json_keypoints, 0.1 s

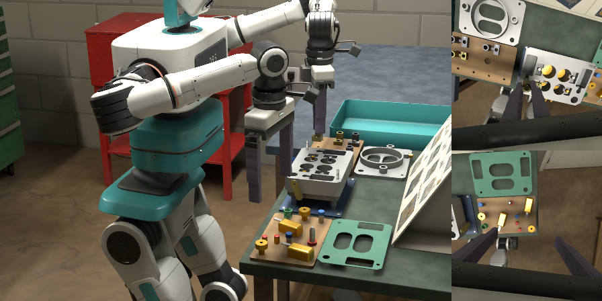R 411 -351 169, 0 0 -100, -15 -99 0, 128. L 415 30 152, 0 1 -100, 42 -91 -1, 18. Base. Camera 826 -1628 794, -34 86 -38, 93 36 -4
{"right": {"points": [410.6, -350.9, 288.5, 422.4, -278.0, 168.4, 399.5, -424.2, 168.6]}, "left": {"points": [414.8, 29.4, 272.3, 422.5, 13.2, 152.1, 406.9, 47.4, 152.4]}, "base": [0.0, 0.0, 0.000]}

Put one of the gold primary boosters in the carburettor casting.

{"right": {"points": [410.6, -351.1, 288.6, 422.4, -278.0, 168.6, 399.5, -424.2, 168.6]}, "left": {"points": [412.5, -17.8, 268.3, 417.0, -26.9, 148.3, 408.7, -8.7, 148.3]}, "base": [0.1, 0.0, 0.000]}
